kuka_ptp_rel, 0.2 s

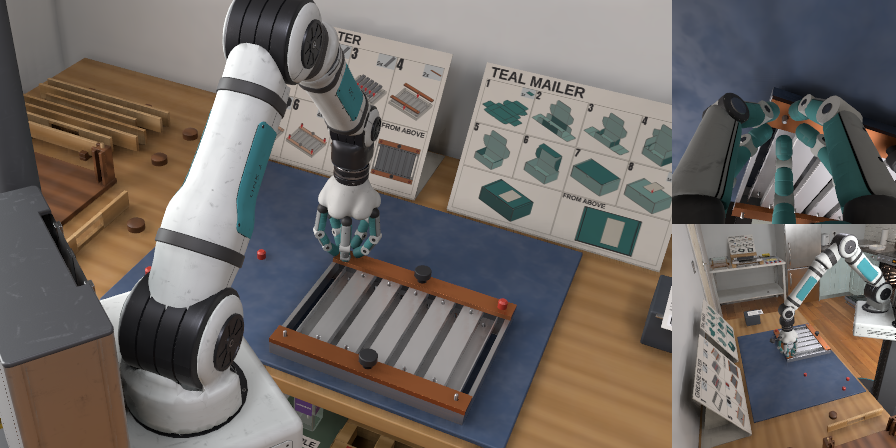R joints -38 37 101 0 42 128, 490 334 864, 0 0 -100, 0 -100 0, 26, tips 0 -21 146, 20 -6 147, 13 17 146, -12 17 146, -19 -6 147. Torso joints 663. Base. Camera -183 -720 1833, 42 69 -59, 87 -50 4

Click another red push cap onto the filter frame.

PTP_REL {A1 0.02, A2 0.33, A3 -0.01, A4 0.00, A5 -0.32, A6 -0.02}
GRIP(26.2)
